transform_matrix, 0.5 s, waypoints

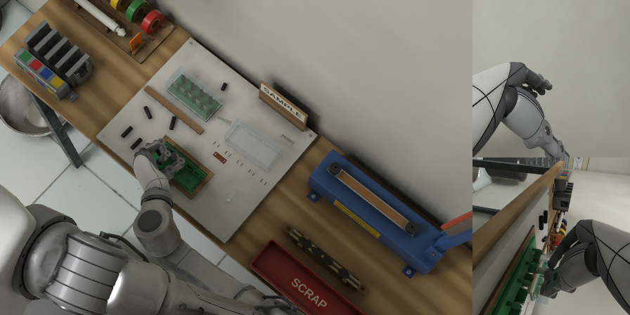R 430 -159 44, 85 -17 -51, 23 97 7, 0, tips 18 40 122, 19 61 124, 7 48 73, -11 44 65. L 442 54 699, 36 -89 -28, -91 -26 -33, 104, tips 9 10 133, 25 -112 135, 7 -113 135, -11 -113 131. Camera -13 -516 1665, 29 13 -95, 44 -90 1
right matrix: -0.479 0.234 0.846 0.430 0.176 0.970 -0.169 -0.159 -0.860 0.068 -0.506 0.044; gripper: 0.000; thumb: 0.018 0.040 0.122; index: 0.019 0.061 0.124; middle: 0.007 0.048 0.073; ring: -0.011 0.044 0.065
left matrix: -0.221 -0.906 0.360 0.442 -0.374 -0.262 -0.889 0.054 0.901 -0.331 -0.282 0.699; gripper: 0.104; thumb: 0.009 0.010 0.133; index: 0.025 -0.112 0.135; middle: 0.007 -0.113 0.135; ring: -0.011 -0.113 0.131

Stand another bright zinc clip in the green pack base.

right matrix: -0.479 0.234 0.846 0.430 0.176 0.970 -0.169 -0.159 -0.860 0.068 -0.506 0.051; thumb: 0.019 0.044 0.121; index: 0.020 0.057 0.122; middle: 0.007 0.048 0.072
left matrix: -0.221 -0.906 0.360 0.442 -0.375 -0.262 -0.889 0.055 0.900 -0.331 -0.282 0.698
